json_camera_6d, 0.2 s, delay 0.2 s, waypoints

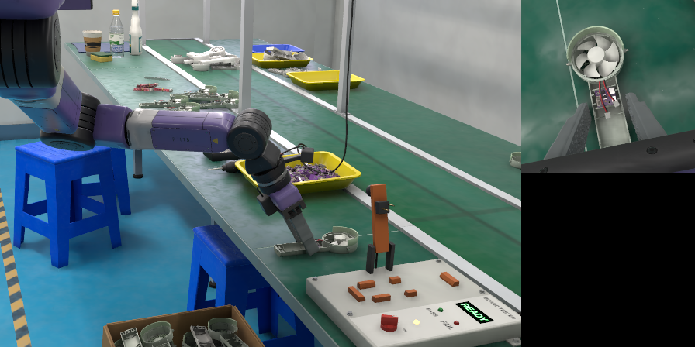R 90 136 1517, 42 80 42, 32 30 -90, 48. Camera 623, 4 -95 -31
{"arm": {"position": [0.090, 0.136, 1.517], "rotation": [0.847, -0.515, 0.133, 0.324, 0.302, -0.897], "gripper": 0.048}}

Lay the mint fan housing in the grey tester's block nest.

{"arm": {"position": [0.090, 0.138, 1.518], "rotation": [0.843, -0.523, 0.125, 0.323, 0.308, -0.895], "gripper": 0.048}}
